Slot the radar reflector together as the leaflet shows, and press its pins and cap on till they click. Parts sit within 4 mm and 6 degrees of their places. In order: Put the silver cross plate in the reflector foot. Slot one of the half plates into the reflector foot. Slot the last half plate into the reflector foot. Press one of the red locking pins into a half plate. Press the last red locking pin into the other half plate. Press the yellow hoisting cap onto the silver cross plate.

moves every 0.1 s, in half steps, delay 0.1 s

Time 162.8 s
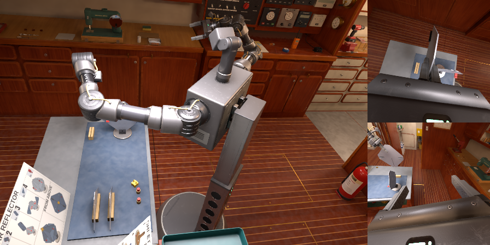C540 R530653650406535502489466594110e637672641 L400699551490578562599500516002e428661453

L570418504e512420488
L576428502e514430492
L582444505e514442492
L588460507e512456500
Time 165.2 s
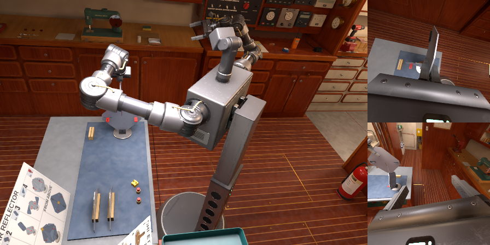C540 R530653650406535502489466594110e637672641 L436694555490578562599501515002e430648453

L500570500
L500574500
L500570498
L500562498
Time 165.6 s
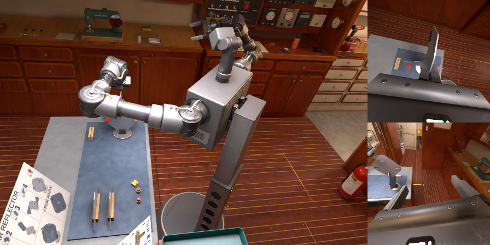C540 R530653650406535502489466594110e637672641 L436709555490578562599500515002e428658453

L500552498e498530496
L500542498
L500542498
L500550500
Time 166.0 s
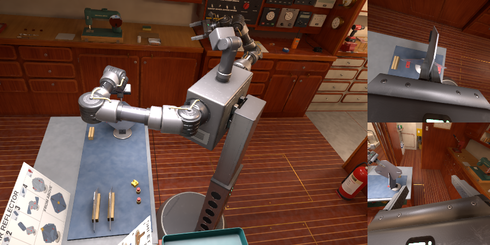C540 R530653650406535502489466594110e637672641 L436720555490578562599500515002e428665452

L500562500
L502570500
L500574500
L500568500
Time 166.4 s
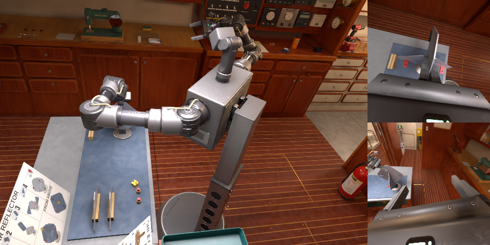C540 R530653650406535502489466594110e637672641 L436733555490578562599500515002e428674452

L500558500
L502544500
L502534500
L500528500
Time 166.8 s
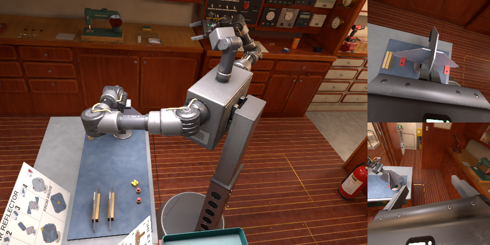C540 R530653650406535502489466594110e637672641 L436745555490578562599501515002e429683451

L500524500
L500516500
L500508500
hold
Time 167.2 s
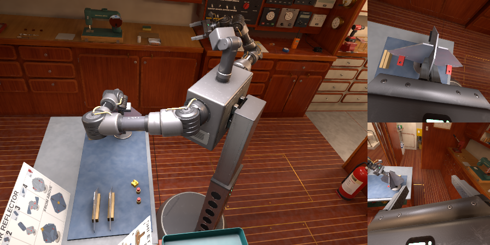C540 R530653650406535502489466594110e637672641 L436749555490578562599500515002e430686451

L500500500
hold
hold
L500500500500500500516
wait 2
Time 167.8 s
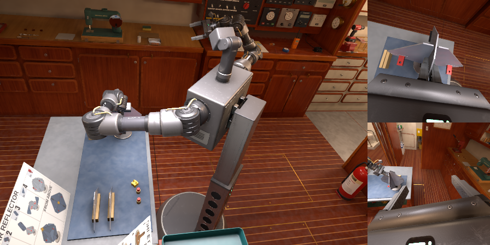C540 R530653650406535502489466594110e637672641 L436750555490578562599500515012e430686451

hold
L502496496
L502488488
L503474478
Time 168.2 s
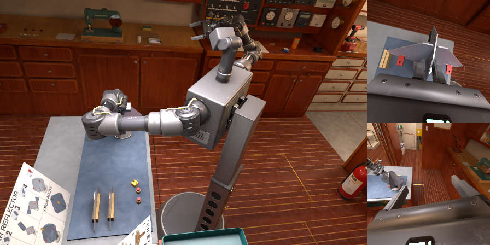C540 R530653650406535502489466594110e637672641 L436749554490578562599500515018e430686451

L505458466e493466468
L501450454502500500500
L490452444
L470470439504500500504
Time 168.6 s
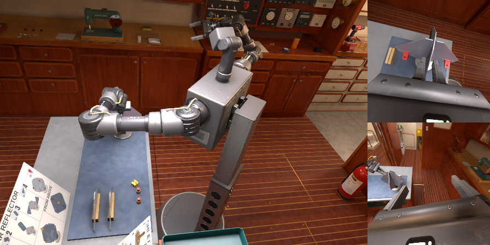C540 R530653651406535502489466594110e637672641 L436741547490577563599501515018e429681445

L446492436508500500500
L430516436510500500507
L414526435512500500500
L412532437512500502503
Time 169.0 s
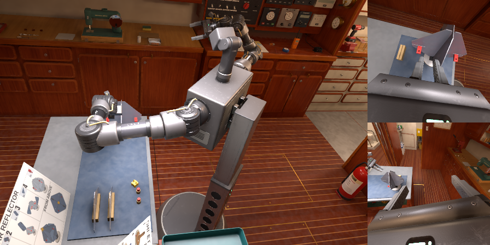C540 R530653650406535502489466594110e637672641 L425740534490574567599500515025e431681428

L410534435512500502500
L410534435512500502503e522514447
L410532435514500502500e517512461
L412532435514498502503e515512468
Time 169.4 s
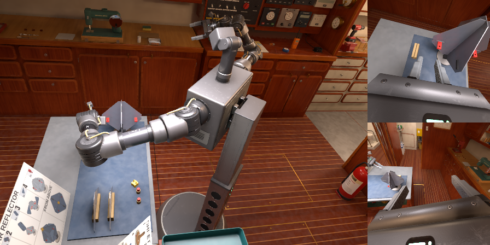C540 R530653650406535502489466594110e637672641 L406747521489568573599500515031e435685415

L414532435512498502500
L422532430510500502500
L438528422510500502500
L461524411508500500500
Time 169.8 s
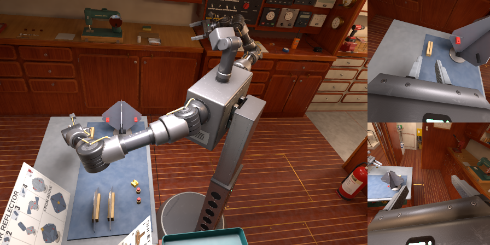C540 R530653650406535502489466594110e637672641 L389753507488561578599500515034e438687410

L485518401506498500500
L501514392506498500503
L511512388
L515512388504500502500
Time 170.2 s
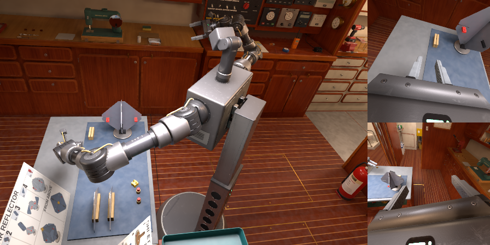C540 R530653650406535502489466594110e637672641 L386757486487557581599499516037e443688400

L515514388
L515514388504500500500
L515514386504500500500
L515514386504500500500
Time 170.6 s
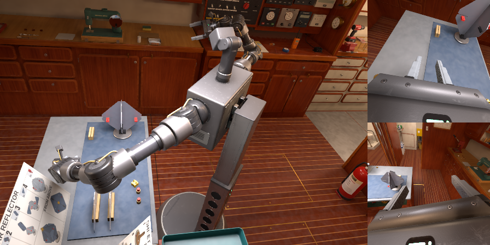C540 R530653650406535502489466594110e637672641 L389760463487555582599500516037e451685388

L515514388504500500500
L515514388504500500500
L515514386
L515512386504500500500
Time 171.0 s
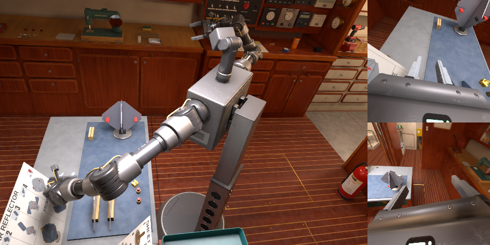C540 R530653650406535502489466594110e637672641 L392763439486553584599500516037e458684380

L515512386
L513514388504500500500
L513514386504500500500
L523518397504500500500
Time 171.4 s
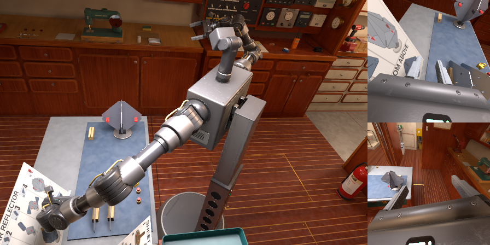C540 R530653650406535502489466594110e637672641 L395765416486551585599500516037e462686377

L535522409504500500500
L552528434504500500500
L571534456
L587538479504500500500
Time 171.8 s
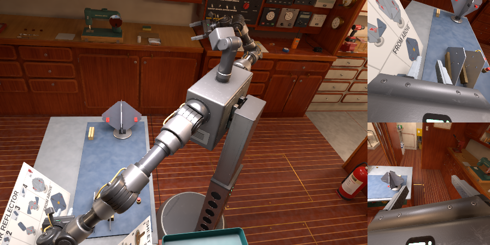C540 R530653650406535502489466594110e637672641 L404770398487549586599499516037e467697377

L598540493
L598542499504500500500
L588536499
L568528498502500500500
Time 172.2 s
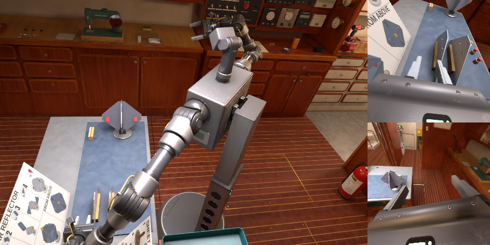C540 R530653650406535502489466594110e637672641 L423778397486547587599499516037e477697370

L544518499
L526512501
hold
hold
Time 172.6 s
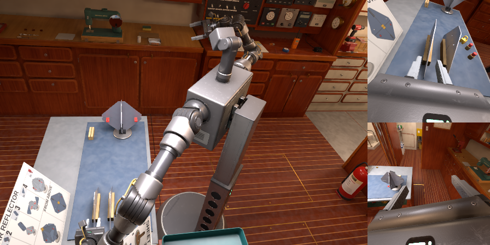C540 R530653650406535502489466594110e637672641 L432781396486547587599499516037e482698367

hold
hold
L498502508500500500497
L495508520500500502490
L491514534
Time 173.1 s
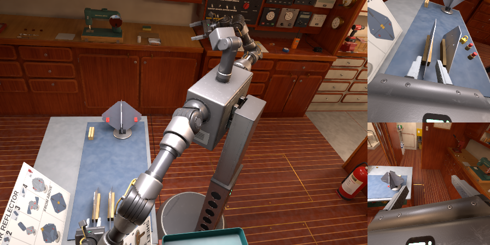C540 R530653650406535502489466594110e637672641 L431782398486547587599500516037e482698368

L491520544500500500485
L491522546
L493522540
L495516528
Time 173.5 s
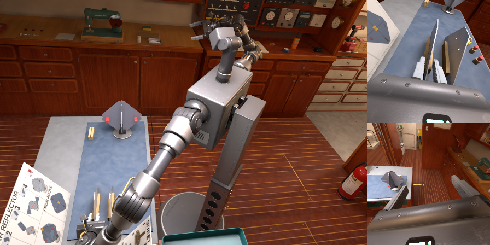C540 R530653650406535502489466594110e637672641 L429786406486546587599500516021e479699369

L498508516
hold
hold
hold
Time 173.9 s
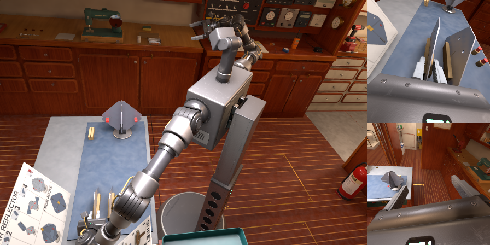C540 R530653650406535502489466594110e637672641 L429788409486547587599500516021e478699370

L500500500500500500479
hold
hold
hold
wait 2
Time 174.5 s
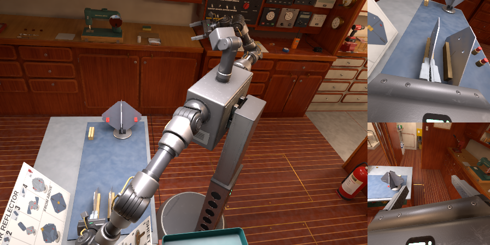C540 R530653650406535502489466594110e637672641 L429788409486547587599500516002e478699370

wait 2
L500494500
L500486500
L500468500
L500452500
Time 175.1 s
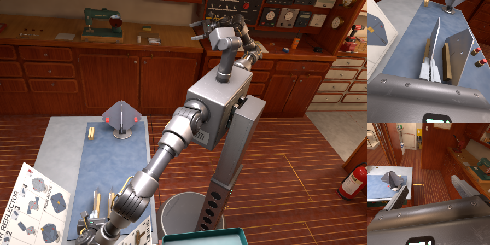C540 R530653650406535502489466594110e637672641 L429786409486547587599500516002e478698370

L500440500
L500436500
L500448500
L502468502
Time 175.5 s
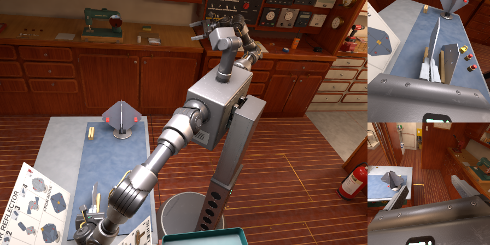C540 R530653650406535502489466594110e637672641 L429774409486547587599500516002e476686367

L500484502
L500494500
hold
hold
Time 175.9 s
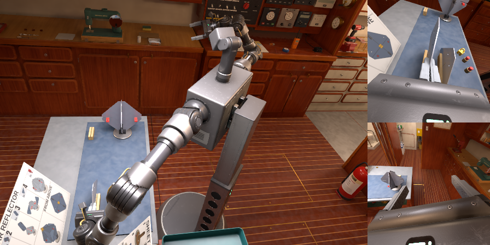C540 R530653650406535502489466594110e637672641 L429771409486547587599500516002e474682367

hold
L496496510502500496500
L487490522502500492500
L475482541502500486500
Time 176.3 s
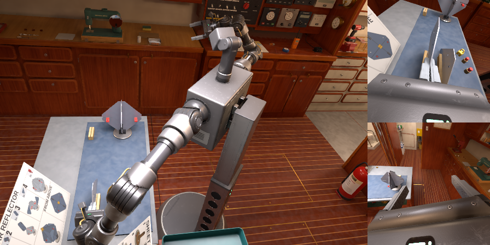C540 R530653650406535502489466594110e637672641 L428771411487546588599498516002e474682367

L466474559503500478500
L458466575505500472500
L453462583505500468500
L451460587505502468500
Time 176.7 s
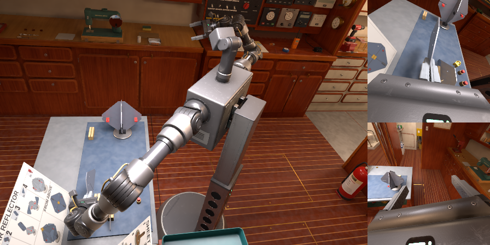C540 R530653650406535502489466594110e637672641 L421765423494546589597481516002e471679369

L451460587505500468500
L451460585505500468500
L453460585505500466500
L455460589505500466500
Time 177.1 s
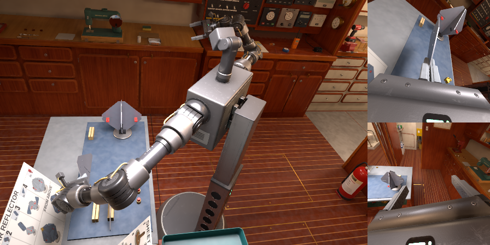C540 R530653650406535502489466594110e637672641 L411757441505542591590459514002e466685373

L461458595505500466500
L469460599505502466500
L477462601505502466500
L483464604505500468500
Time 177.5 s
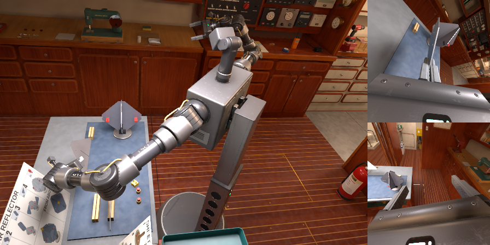C540 R530653650406535502489466594110e637672641 L403749461515537592578438512002e456692385

L487466602505500468500
L489464604507500468500
L489462606507500466500
L489466606505500466500
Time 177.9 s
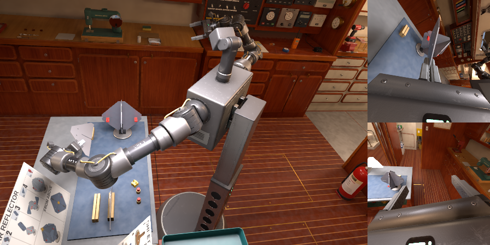C540 R530653650406535502489466594110e637672641 L401742482523529593561421509002e447696399

L491470604505500468500
L497480606507500468500
L505488606507498468500
L511498606507498466500
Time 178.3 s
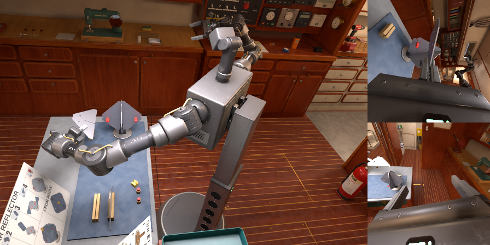C540 R530653650406535502489466594110e637672641 L399737504529519594541409506002e440699415

L515504607505500466500
L517508609505500466500
L517506609505500468500
L515508597505500472500
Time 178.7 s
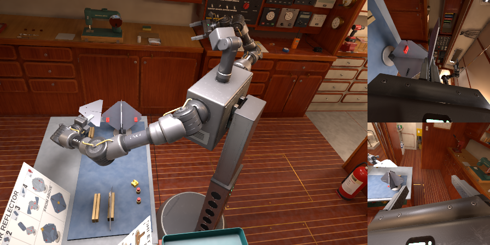C540 R530653650406535502489466594110e637672641 L402738526532508594517402503002e437706432

L511506582505500476500e501512584
L508504556505498482500e502510562
L505500534502498488500
L502500512
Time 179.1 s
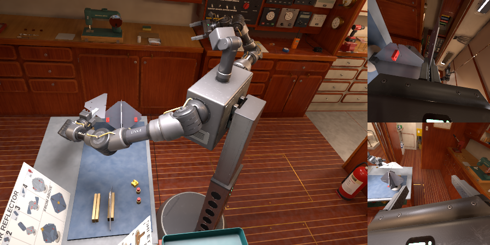C540 R530653651406535502489466594110e637672641 L404739541532500595502400500002e438709449

hold
hold
hold
L500500500
L500504500
